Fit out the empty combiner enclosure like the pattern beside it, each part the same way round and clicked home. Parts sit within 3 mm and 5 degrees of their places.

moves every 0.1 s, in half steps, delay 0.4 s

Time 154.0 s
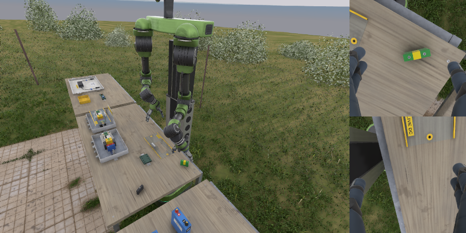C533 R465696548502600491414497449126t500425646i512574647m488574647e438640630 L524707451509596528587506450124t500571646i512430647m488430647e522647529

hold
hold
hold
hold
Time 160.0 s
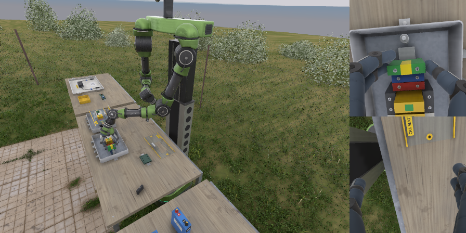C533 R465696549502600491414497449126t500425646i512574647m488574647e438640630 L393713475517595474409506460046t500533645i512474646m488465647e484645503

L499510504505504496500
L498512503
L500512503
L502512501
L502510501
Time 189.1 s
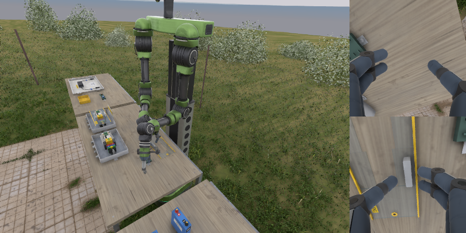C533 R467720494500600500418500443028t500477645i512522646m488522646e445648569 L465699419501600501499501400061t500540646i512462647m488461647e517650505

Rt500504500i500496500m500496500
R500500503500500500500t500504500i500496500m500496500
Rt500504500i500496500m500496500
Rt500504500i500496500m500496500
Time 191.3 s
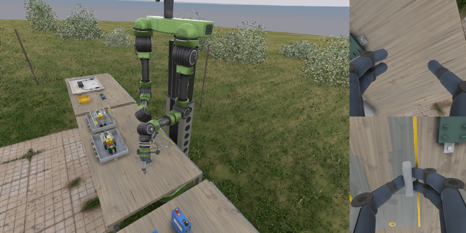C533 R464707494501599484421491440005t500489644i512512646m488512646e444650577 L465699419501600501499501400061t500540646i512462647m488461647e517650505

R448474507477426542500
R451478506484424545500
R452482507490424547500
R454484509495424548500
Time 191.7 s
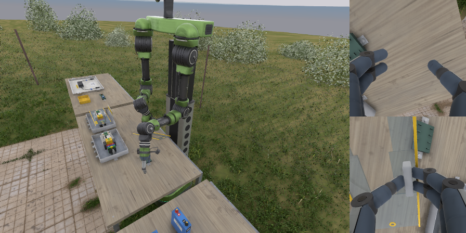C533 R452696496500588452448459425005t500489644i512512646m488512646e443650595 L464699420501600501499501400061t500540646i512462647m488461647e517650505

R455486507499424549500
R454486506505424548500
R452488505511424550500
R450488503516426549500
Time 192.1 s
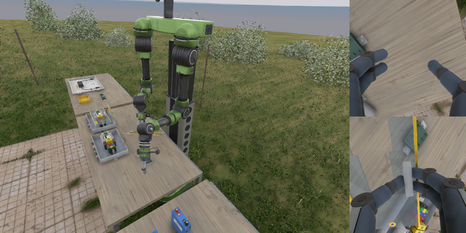C533 R444693496500584445497445416005t500489644i512512646m488512646e443650598 L464699419501600501499501400061t500540646i512462647m488461647e517650505

R448490504520426547500
R445490504524426545500t500529482
R439492505532426541500
R432494505538428535500
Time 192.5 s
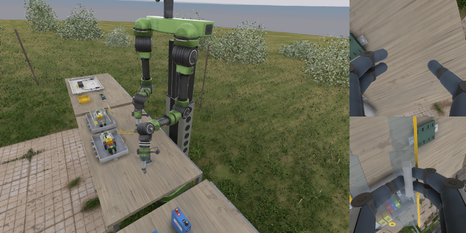C533 R437691497500585448541452422005t500489644i512512646m488512646e443650598 L464699420501600501499501400061t500540646i512462647m488461647e517650505

R423496503546430529500
R415500505551430518500
R410504504550428509500
R406508506545424503500
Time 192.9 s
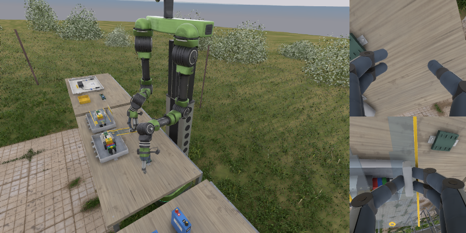C533 R427690498498592461580477444005t500489644i512512646m488512646e443650595 L464699420501600501499501400061t500540646i512462647m488461647e517650505

R411512507533420499500
R417518509520414500500
R424524509508414499500
R431530509503416500500
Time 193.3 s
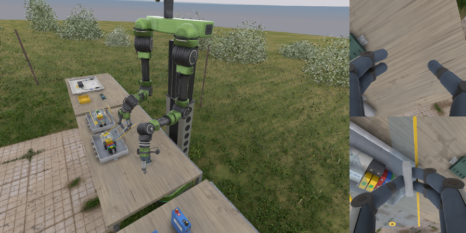C533 R411691498501600491599497483005t500489644i512512646m488512646e443650585 L464699419501600501499501400061t500540646i512462647m488461647e517650505

R442538508500430500500
R458546507499446502500
R474542506497466500500
R488526503
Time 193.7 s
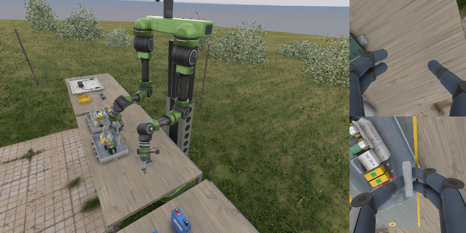C533 R399694499504600501597496526005t500489644i512512646m488512646e442650584 L464699419501600501499501400061t500540646i512462647m488461647e517650505

hold
R502502501499498502500
hold
hold
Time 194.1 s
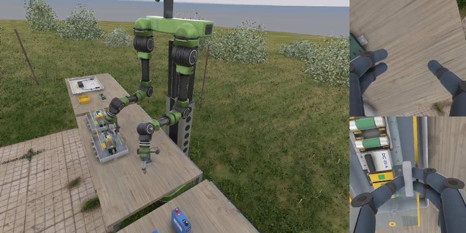C533 R391701500504600503585495553005t500489644i512512646m488512646e442650586 L464699420501600501499501400061t500540646i512462647m488461647e517650505

hold
hold
R502500501
R502504501497500500500
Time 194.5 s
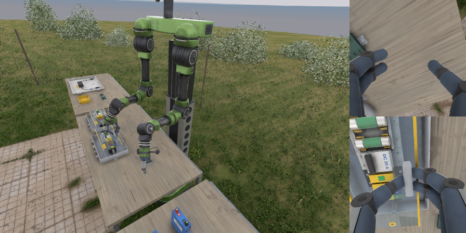C533 R391702500503600502584496555005t500489644i512512646m488512646e442650586 L464699420501600501499501400061t500540646i512462647m488461647e517650505

R502508501t500528483i500473485m500473485
R502512501
R500514503
R500514503
R499514502
R502512501
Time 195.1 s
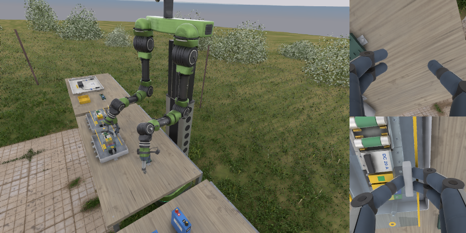C533 R391703500503600501584497555005t500489644i512512646m488512646e443650587 L464699420501600501499501400061t500540646i512462647m488461647e517650505

R502512501
R502512501
R500514503
R500512503
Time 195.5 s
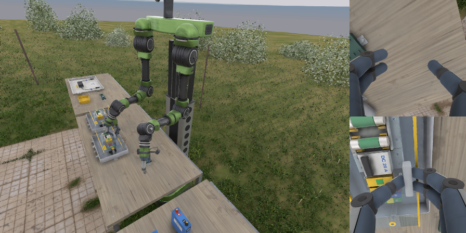C533 R391706500503600501584497555005t500489644i512512646m488512646e443650587 L464699420501600501499501400061t500540646i512462647m488461647e517650505

R500510503
hold
hold
R502500501t500526485i500475487m500475487
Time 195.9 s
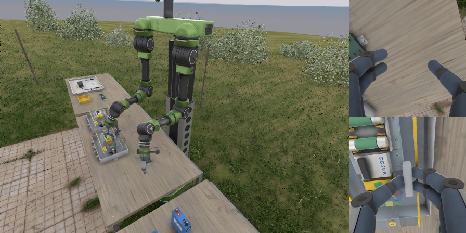C533 R391708500503600501584497555005t500489644i512512646m488512646e443650587 L464699420501600501499501400061t500540646i512462647m488461647e517650505

Rt500512494i500488495m500488495
Rt500499500i500500501m500501500
Rt500499500i500502500m500502500
Rt500498500i500503500m500503500
Rt500497500i500504500m500503500
Rt500494500i500506500m500506500
R500498503t500492501
Rt500490502
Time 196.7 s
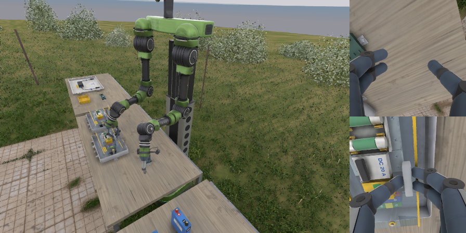C533 R391709500503600501584497555010t500487644i512514646m488514646e443650587 L464699420501600501499501400061t500540646i512462647m488461647e517650505

Rt500490502
Rt500490503m500501501
Rt500489503
R497498498t500489503
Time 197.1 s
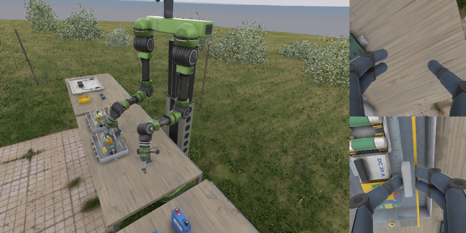C533 R391709500503600501584497555018t500484644i512519646m488519646e443650587 L465699420501600501499501400061t500540646i512462647m488461647e517650505

R496480492t500488503
R494458481t500488503
R491448454499500502500t500488503
R490454429498498503500
R492482415499498504500t500503499
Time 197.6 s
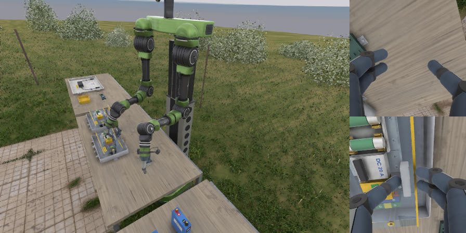C533 R392709500503600501584497555021t500482644i512520646m488520647e443650587 L465699420501600501499501400061t500540646i512462647m488461647e517650505

R494510416499500504500t500507498
R496534438t500508498
R498546462498500503500 L502498504
R499538482
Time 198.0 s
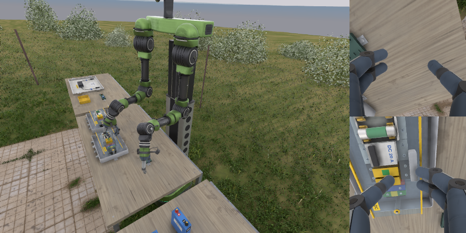C533 R390703494502600501584498555033t500470647i512520646m488520647e440650582 L464699420501600501499501400061t500540646i512462647m488461647e517650505

hold
hold
hold
hold
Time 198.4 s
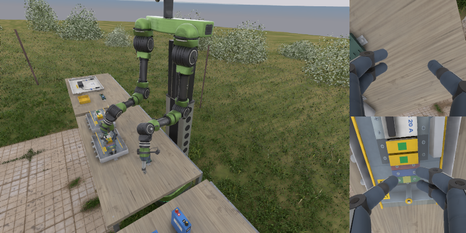C533 R389707482500600501583499555025t500478645i512520646m488520647e437649571 L464699419501600501499501400061t500540646i512462647m488461647e517650505

R502502504
R502506504
R502510504500502500500
R500512503
R502512504
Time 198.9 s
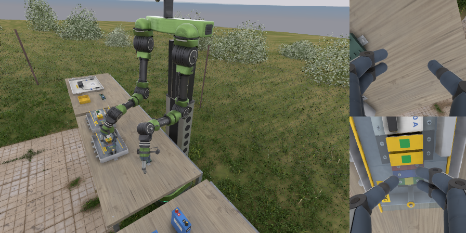C533 R389709481500600500583500555025t500478645i512520646m488520647e437649571 L464699420501600501499501400061t500540646i512462647m488461647e517650505

R502514504501500498500
R504518505
R502522507
R504526508
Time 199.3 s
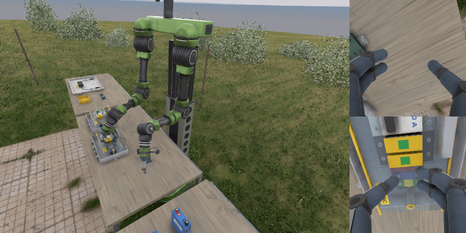C533 R389710481500600500584500555025t500478645i512520646m488521647e437649571 L464699420501600501499501400061t500540646i512462647m488461647e517650505

R505530511504500498500i500501501
R505534511m500499500
R505538514t500504499i500498499m500497499
R505542514t500508498i500495499m500494499
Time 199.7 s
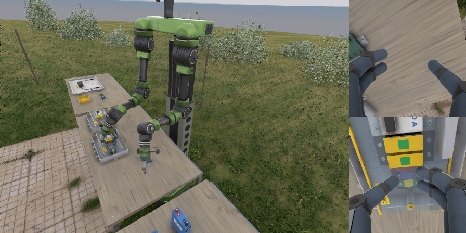C533 R389711481500600500584500555025t500478645i512520646m488521646e436649571 L465699420501600501499501400061t500540646i512462647m488461647e517650505

R507546515505502496500t500510497i500493498m500492498
R505550516i500493499m500492499
R497502500500500500500
R497500498
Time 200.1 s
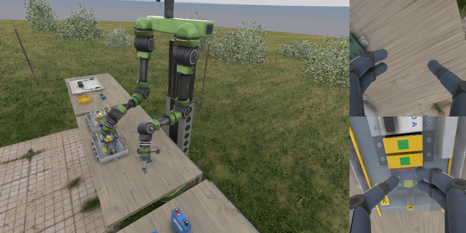C533 R389711481499600500584501555025t500478644i512520645m488521645e436649571 L465699420501600501499501400061t500540646i512462647m488461647e517650505

hold
Rt500503500i500497500m500496500
R499500502 L500498503
hold
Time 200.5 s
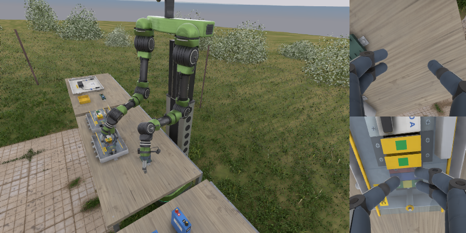C533 R390711482500600500584500554018t500482643i512517644m488518644e436649571 L465699420501600500499500400061t500540646i512462647m488461647e517650505

R505482511t500483504i500515503m500516503
R509450519t500474503i500524502m500529502
R517416535t500469503i500530502m500532502
R528392553t500475501i500525500m500523500
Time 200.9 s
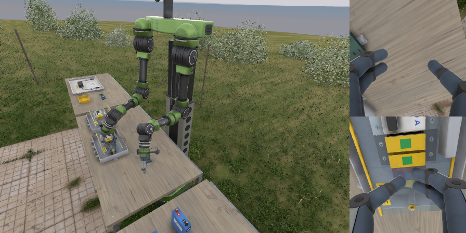C533 R389711481500600500584500555007t500489642i512513644m488514644e436649571 L464699419501600501499501400061t500540646i512462647m488461647e517651505

R537386572
R543392581
R539408578
R535430568i500501500
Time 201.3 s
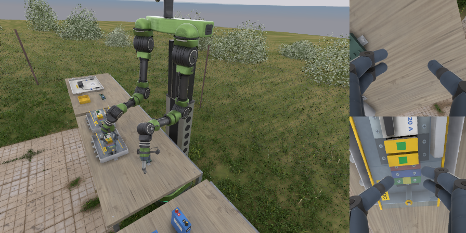C533 R390705483499600499584501555051t500466645i512532647m488536647e438649574 L464699420501600501499501400061t500540646i512462647m488461647e517650505

R525452548501500498500
R514476528
hold
hold
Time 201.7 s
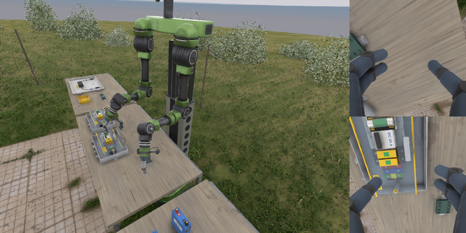C533 R396687495499600499584501555079t500451646i512548647m488548647e442650584 L465699420501600501499501400061t500540646i512462647m488461647e517650505

hold
hold
hold
hold
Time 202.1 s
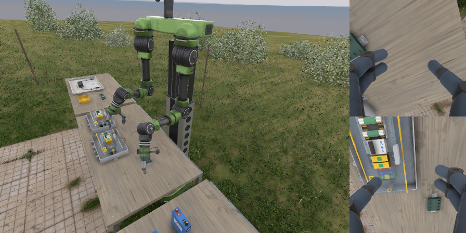C533 R399681501500600499584501555080t500451646i512548647m488548647e444650589 L464699420501600501499501400061t500540646i512462647m488461647e517650505

hold
hold
hold
hold
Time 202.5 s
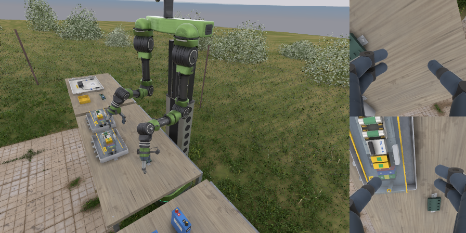C533 R399681501500600500584500555080t500451646i512548647m488548647e444650589 L464699420501600501499501400061t500540646i512462647m488461647e517650505

hold
hold
hold
hold
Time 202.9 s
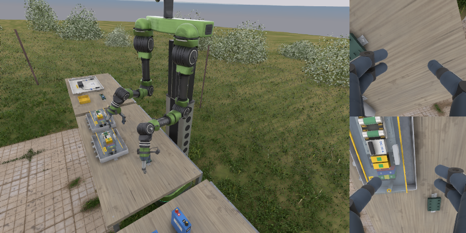C533 R399681501500600500584500555080t500451646i512548647m488548647e444650589 L464699420501600501499501400061t500540646i512462647m488461647e517650505

done
